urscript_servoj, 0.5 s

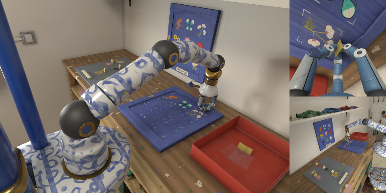R joints -2 60 -1 53 2 67 0, 681 19 35, 0 2 -100, 100 0 0, 2, tips 0 -10 147, 7 5 147, -7 5 148. Torso joints 494. Base. Camera -36 -451 593, 49 69 -53, 82 -56 3
servoj([-0.0339, 1.0419, -0.0218, 0.9310, 0.0385, 1.1698, 0.0033])
rq_move(251)
set_thumb([0.000, -0.010, 0.147])
set_index([0.007, 0.005, 0.147])
set_middle([-0.007, 0.005, 0.148])
set_torso([0.494])
set_base([0.000, 0.000, 0.0000])

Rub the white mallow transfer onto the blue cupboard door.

servoj([-0.0359, 0.8915, -0.0185, 1.2354, 0.0363, 0.8641, -0.0177])
rq_move(221)
set_thumb([0.000, 0.012, 0.134])
set_index([-0.018, -0.010, 0.127])
set_middle([0.019, -0.011, 0.126])
set_base([0.000, 0.000, 0.0001])
